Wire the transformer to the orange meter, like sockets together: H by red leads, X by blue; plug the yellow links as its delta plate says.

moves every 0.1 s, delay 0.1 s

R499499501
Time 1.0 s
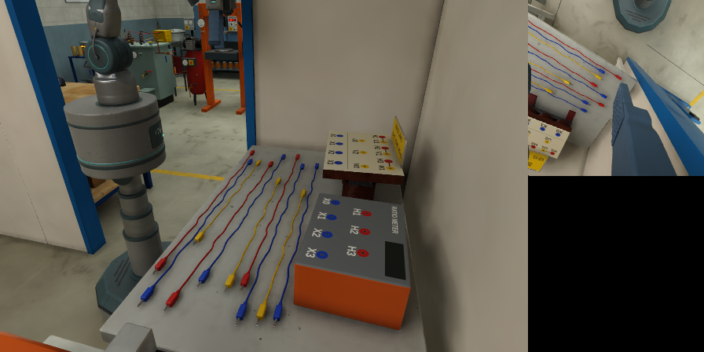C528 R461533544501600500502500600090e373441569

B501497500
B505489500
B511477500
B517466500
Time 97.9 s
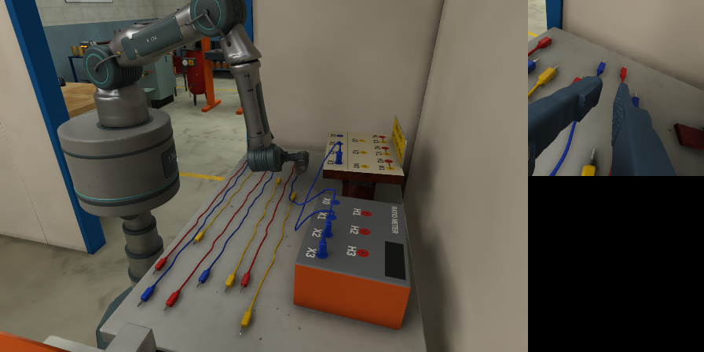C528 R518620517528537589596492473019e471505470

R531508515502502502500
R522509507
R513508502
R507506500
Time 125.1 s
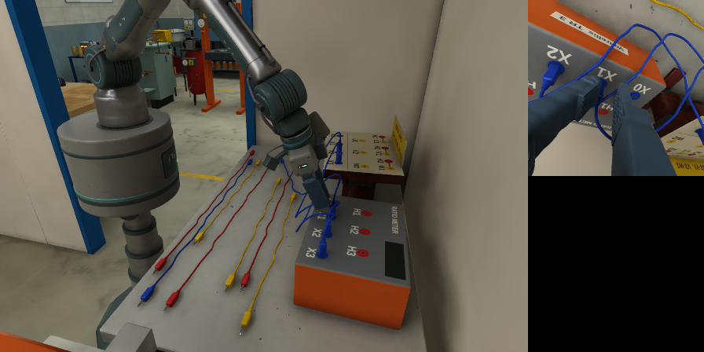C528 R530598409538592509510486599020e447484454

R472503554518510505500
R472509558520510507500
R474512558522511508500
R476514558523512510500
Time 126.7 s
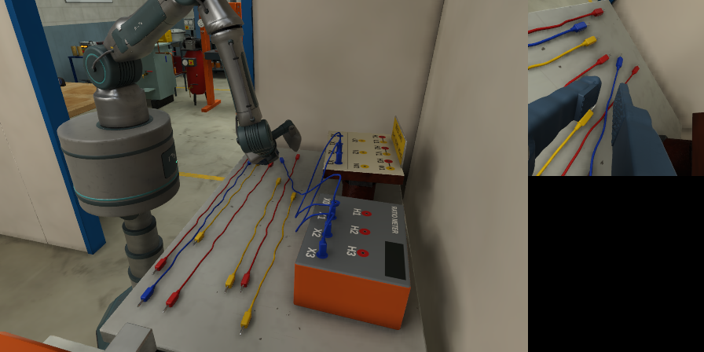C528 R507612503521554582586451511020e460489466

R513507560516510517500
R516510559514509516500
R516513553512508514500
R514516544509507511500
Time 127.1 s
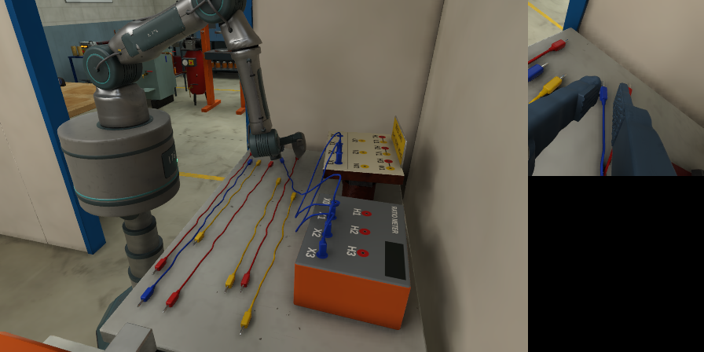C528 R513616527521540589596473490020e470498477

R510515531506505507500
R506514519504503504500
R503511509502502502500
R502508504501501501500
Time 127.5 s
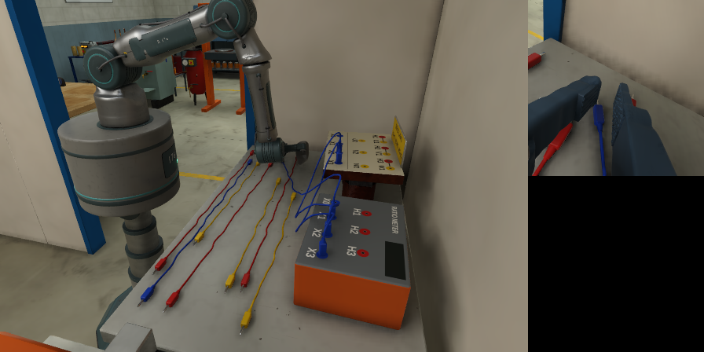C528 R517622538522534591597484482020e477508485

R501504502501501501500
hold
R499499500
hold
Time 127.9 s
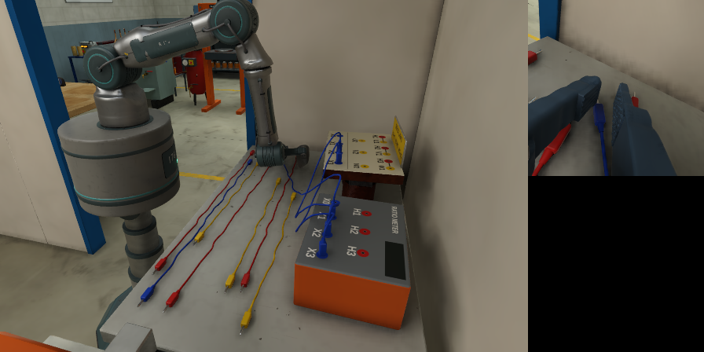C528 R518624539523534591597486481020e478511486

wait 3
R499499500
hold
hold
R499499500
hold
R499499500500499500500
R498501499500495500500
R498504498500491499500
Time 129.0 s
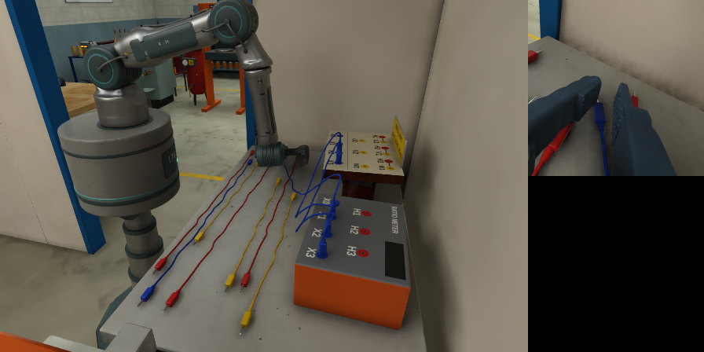C528 R518624538522534591597485481020e478511485

R498505497501489499500
R497505498501488500500
R497506499501488500500
R497506500500489500500
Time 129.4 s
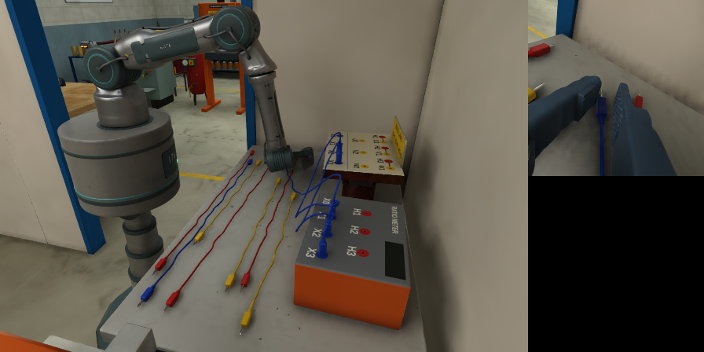C528 R517626537509533594599485496020e480516485

R498506501500493500500
R499505501
R499506501
R499507501
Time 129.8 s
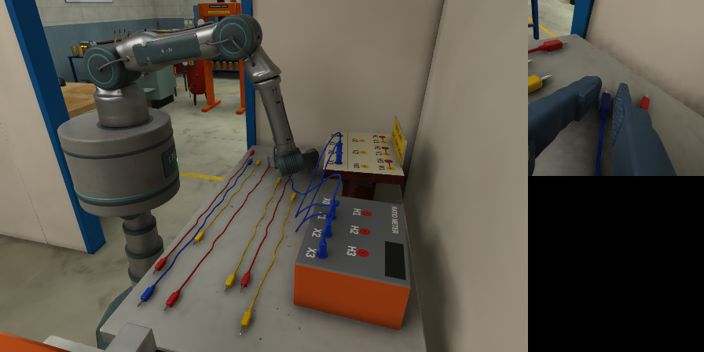C528 R516628537498532595599486506020e481520485

R500502501
hold
hold
R499500501
hold
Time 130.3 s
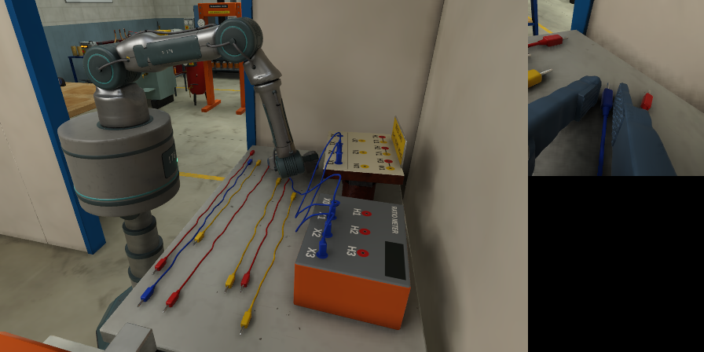C528 R517630537499532595599485506020e481522485

R499501501
hold
hold
R500501501500500499480
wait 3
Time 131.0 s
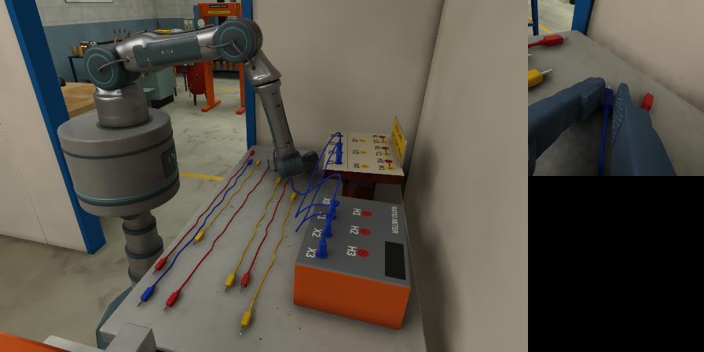C528 R517630537499532595599485506012e481523485

R499500500
hold
hold
R497491501
R494481501499499500500
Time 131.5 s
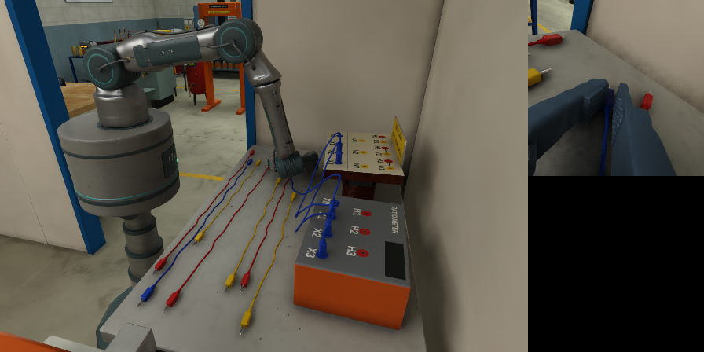C528 R517630537499532595599485506011e481523485

R486469502496496503500
R477463502492493506500
R472458500487489508500
R474457495482487509500
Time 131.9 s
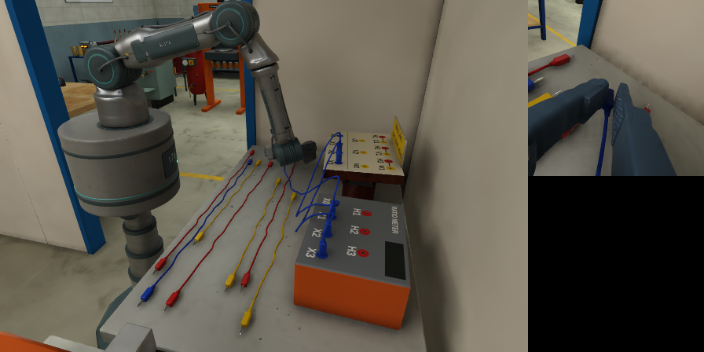C528 R512620538494537593599489511011e478509487

R490460486478486509500
R508464477475487509500
R523469471472489507500
R531473469469491504500
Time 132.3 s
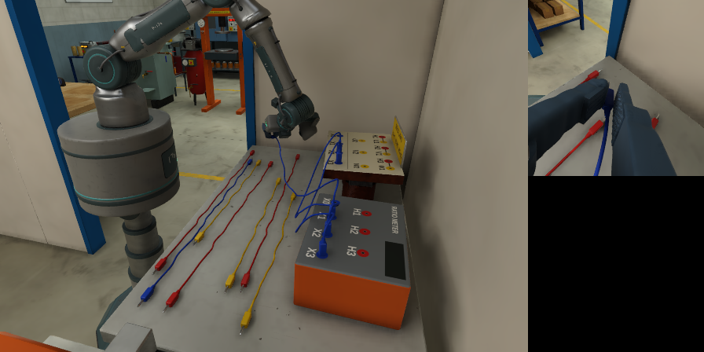C528 R507604533473559576596508528011e470489494

R534475469467493500500
R536476470466495496500
R537476470466497492500
R539477470467498488500
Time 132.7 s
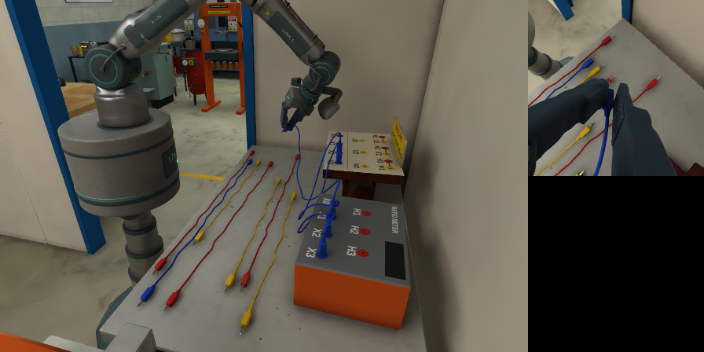C528 R520594520465585540592523530011e467482501

R541476469468500485500
R543476468470501482500
R546478467473501479500
R547482466477501477500
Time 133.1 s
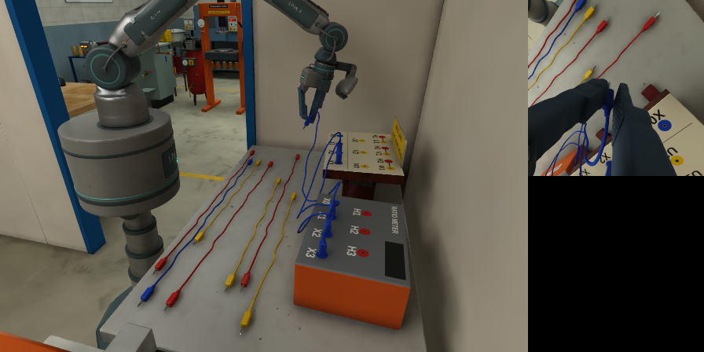C528 R537585507482598499596517520011e463477509

R541492470482501480500
R531502475488501484500
R519510483492500488500
R511512488495500491500
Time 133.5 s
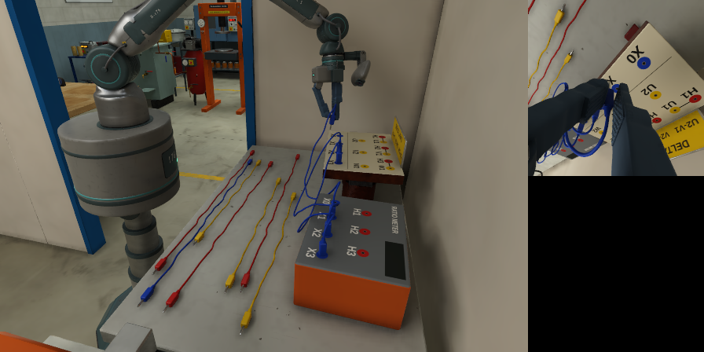C528 R553581495508596474599497516011e463476511

R504510493496500495500
R502507496498500497500
hold
hold
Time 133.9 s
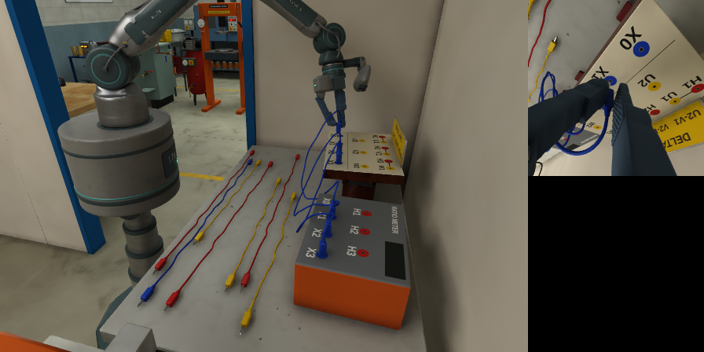C528 R556586491516594469598489517011e463477511

hold
hold
hold
hold
R500504497
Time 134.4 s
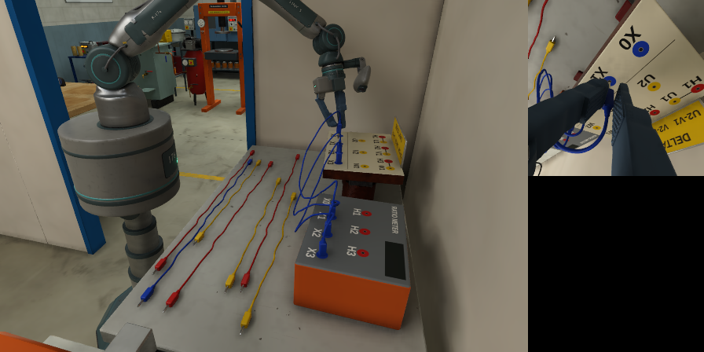C528 R556586491516594469598489517011e463477511

R501508494
R501508493
R501505495
R500503498
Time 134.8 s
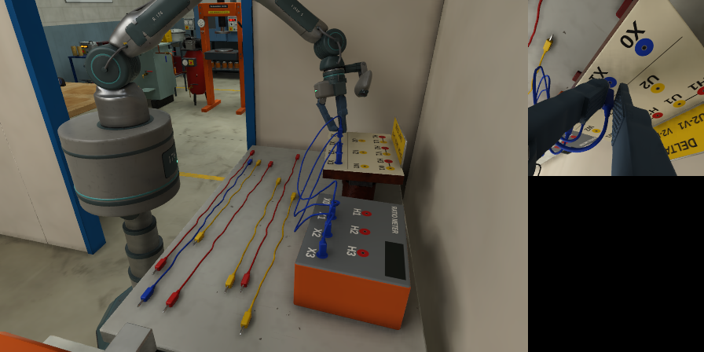C528 R557589489516594469598489517011e465479510

R499504500
R499505500
R499506500
hold
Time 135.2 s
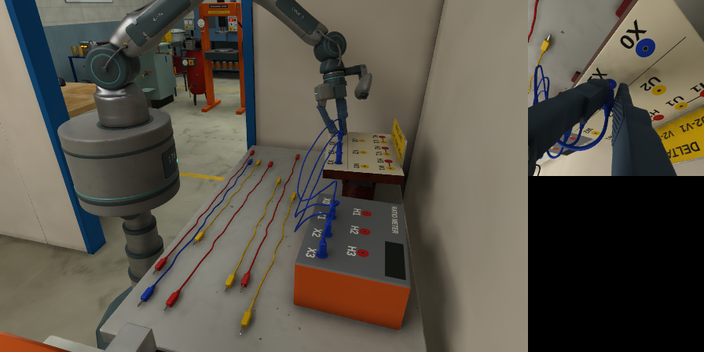C528 R557591489516593468598489517011e466480510

R498504500500500500500
hold
hold
hold
R498506500
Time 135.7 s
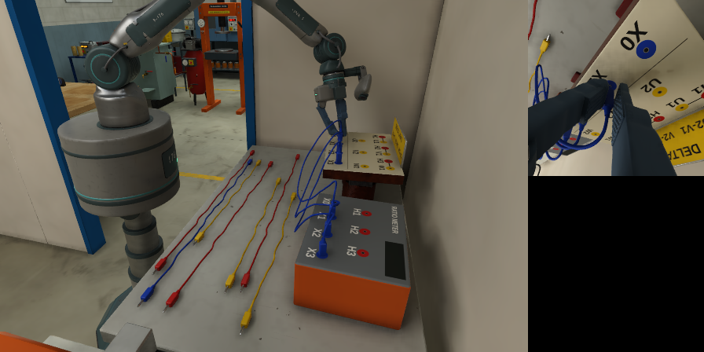C528 R557592489516593468598489517011e466481510

R498511501
R498514501
R498515501
R499516500
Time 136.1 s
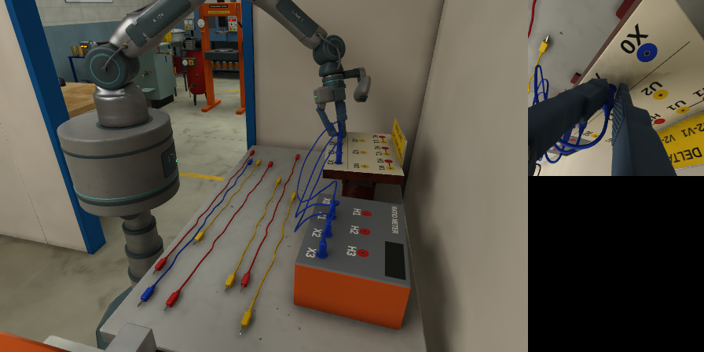C528 R557593489517593467598489517011e467481510

R499516500
hold
R499512500
R499507500
R499501500
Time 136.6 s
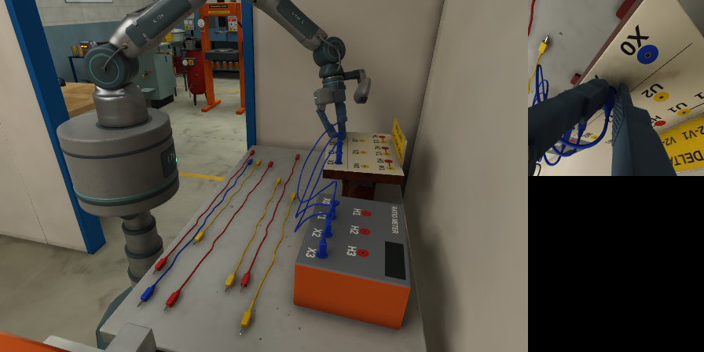C528 R557594489516593467598489517011e468483510

R499499500
R499497500
hold
hold
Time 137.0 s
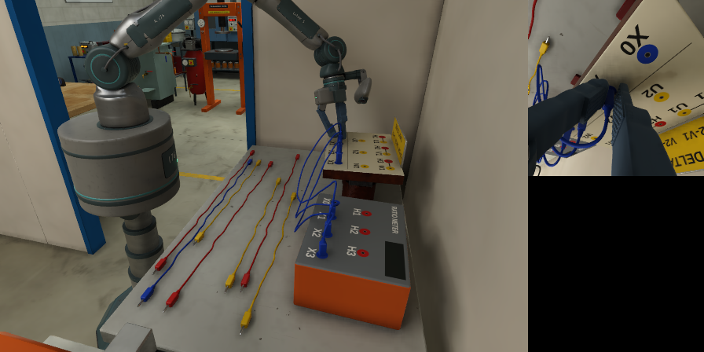C528 R557594489515594468598490517011e467482510

R499497500500500499510
R499497500500500499509
hold
hold
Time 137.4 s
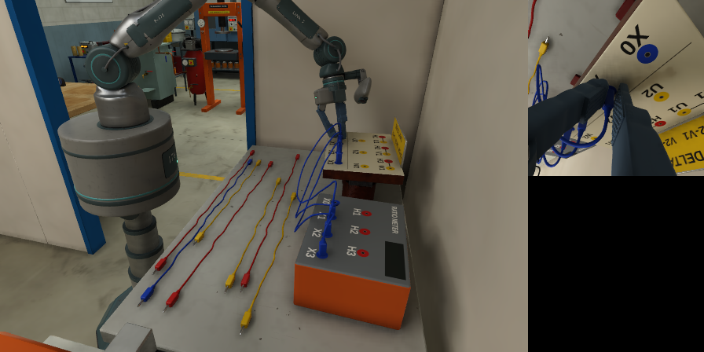C528 R557594489516594468598489517012e467482510

hold
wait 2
R499498500
R498495501499499501500
R497488503498498502500
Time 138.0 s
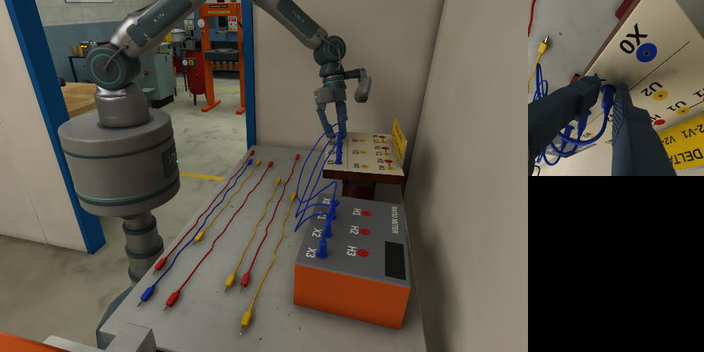C528 R557593489516593468598489517020e466481510

R493483507497497504500
R487482512496496505500
R476492516494493507500
R464506516492491510500
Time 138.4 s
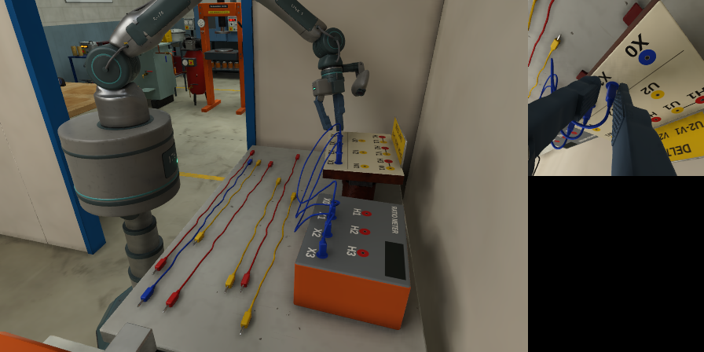C528 R554588493512593465597495522020e465479512

R454520508490489514500
R449525495489487517500
R447524482489485519500
R448520472490484520500
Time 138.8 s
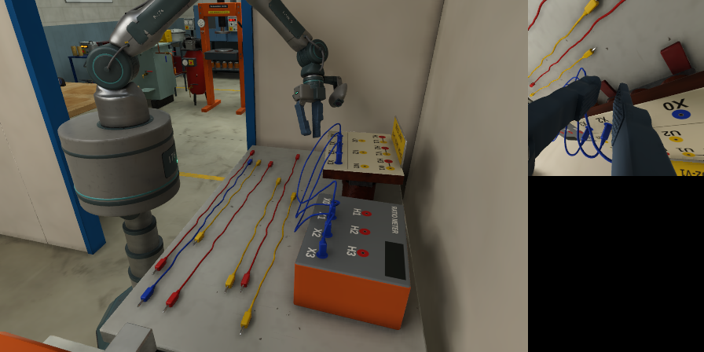C528 R535596494501588453591519538020e463477517

R449515466491484522500
R452511462491484523500
R454509460492484524500
R456507459493484525500
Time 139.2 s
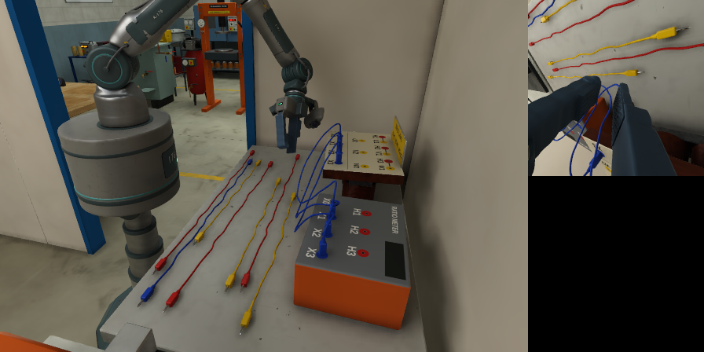C528 R515603480487579441569550553020e463477516

R458505458494484526500
R460504457495484527500
R461504457496484527500
R462504457497484527500
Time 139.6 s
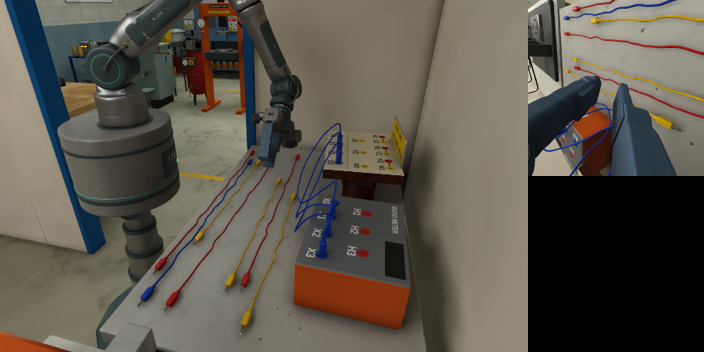C528 R498605463475568431532573560020e465480510

R462503457497484527500
R464503457499485527500
R465503457500485528500
R466503456501485528500
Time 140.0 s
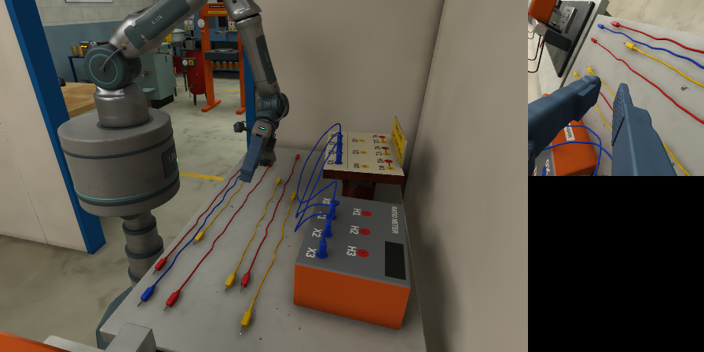C528 R485607448468556424493579561020e468483501

R466503455501485527500
R466503454502485527500
R467504453503485527500
R468504453503486527500
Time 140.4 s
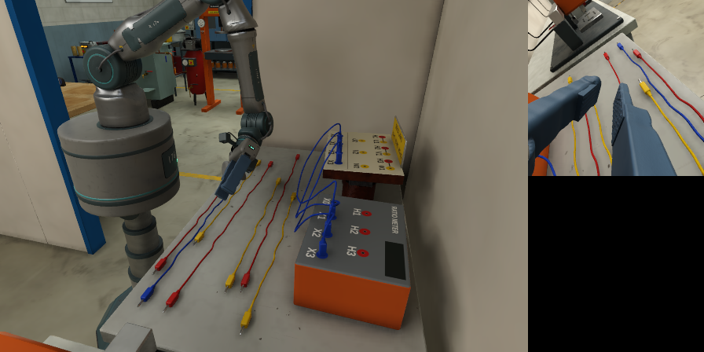C528 R469609427465544417446563556020e469488489

R468505452504486526500
R469506450505486525500
R469507449505486524500
R469508448505487523500
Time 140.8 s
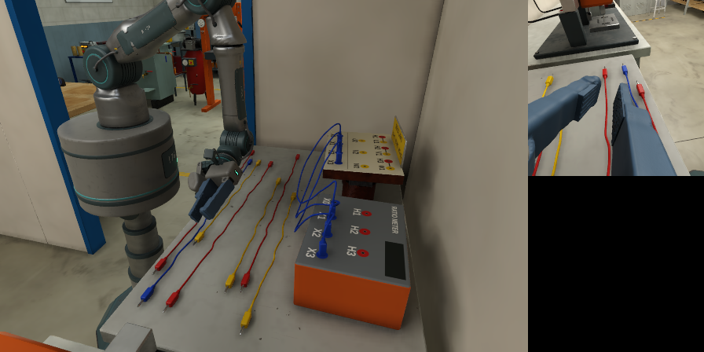C528 R456612406467537413417533546020e466493471

R470509448505487522500
R470511447505488521500
R472513451504489518500
R477514458503491514500
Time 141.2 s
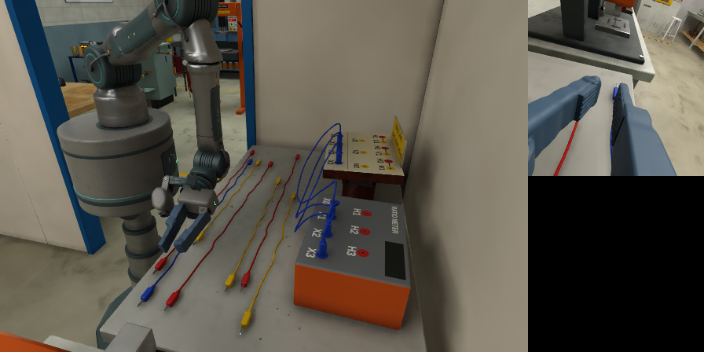C528 R443616384471535411405501531020e456499451

R483514469502493510500
R489513480502495507500
R494510489501497504500
R497507495
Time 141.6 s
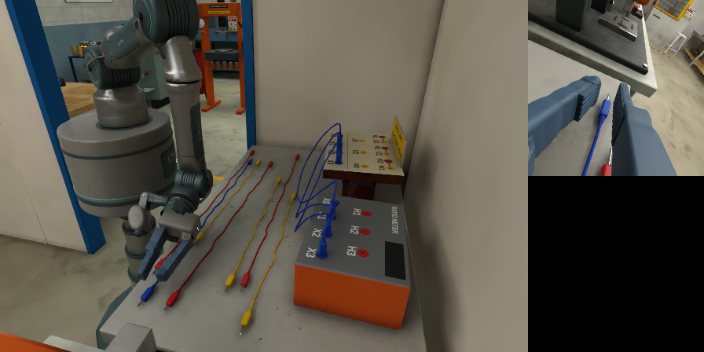C528 R437623372474534410403486522020e448506439

R498504498500499500500
hold
R498499501500500500500
hold
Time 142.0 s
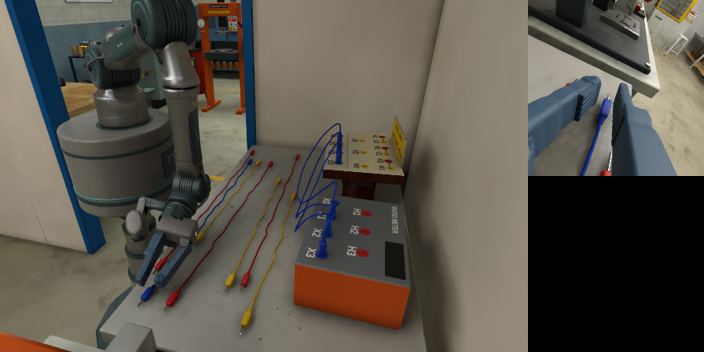C528 R436624371475534409403485521020e447508437

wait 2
R498503500501500500500
R496508500
R496511501
R497510501
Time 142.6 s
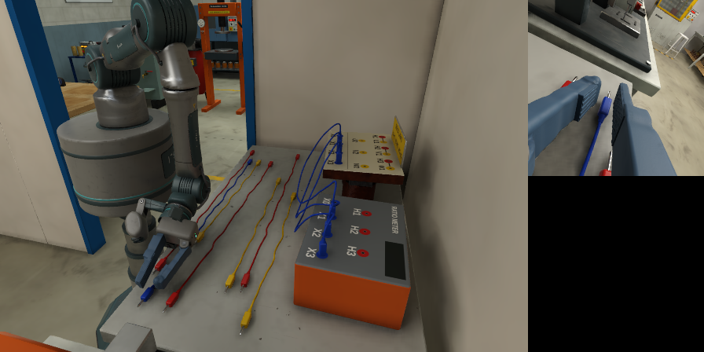C528 R436626371475535410403485521020e447509436

R498507501
R498505501
R499501501501500499500
hold
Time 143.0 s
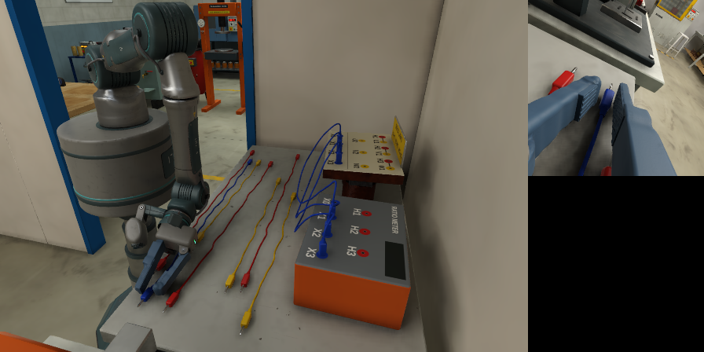C528 R435630371475535410403485521020e447513435

hold
R500500501
R500501501
hold
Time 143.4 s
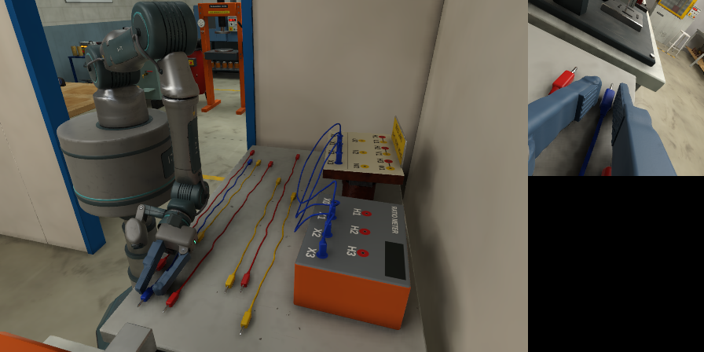C528 R435630371475536410403486521020e447513435

hold
R499501502500500501500
R499500503
hold
hold
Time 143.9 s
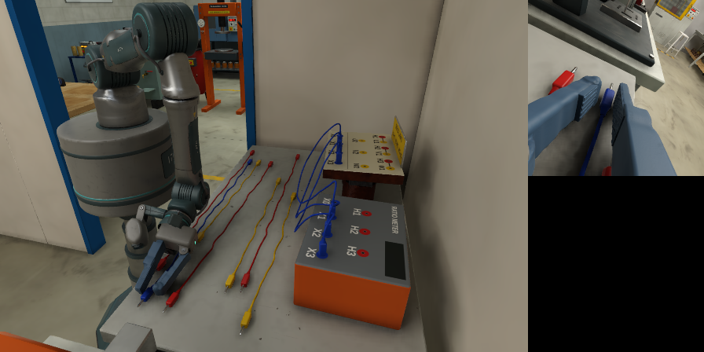C528 R435630371475535410403485521020e447513435

R500501503501500500480
hold
hold
hold
hold
